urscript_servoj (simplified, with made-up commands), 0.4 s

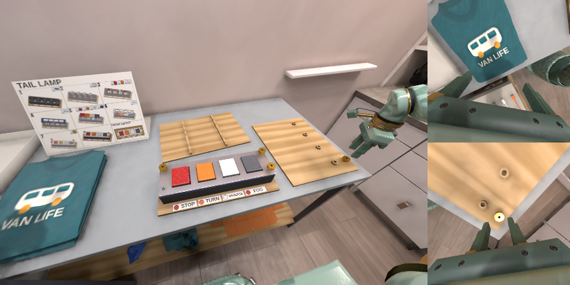R joints 112 89 -109 78 -117 97 -90, 407 -635 854, -1 0 -100, 76 -65 -1, 38. L joints 92 80 -56 108 155 -147 47, 425 444 1015, 0 0 -100, -66 -75 0, 110. Torso joints 234. Base. Head -14 46. Camera 191 -20 1269, 68 -17 -72, -25 -97 0
right: servoj([1.9542, 1.5501, -1.8971, 1.3608, -2.0474, 1.7013, -1.5732])
right: rq_move(166)
left: servoj([1.5989, 1.4008, -0.9836, 1.8907, 2.6997, -2.5643, 0.8119])
left: rq_move(0)
set_torso([0.234])
set_base([0.000, 0.000, 0.0000])
set_head([-0.2488, 0.7966])

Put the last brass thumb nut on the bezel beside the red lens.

right: servoj([1.9475, 1.5509, -1.9001, 1.3607, -2.0414, 1.6862, -1.5677])
set_base([0.000, 0.000, -0.0002])
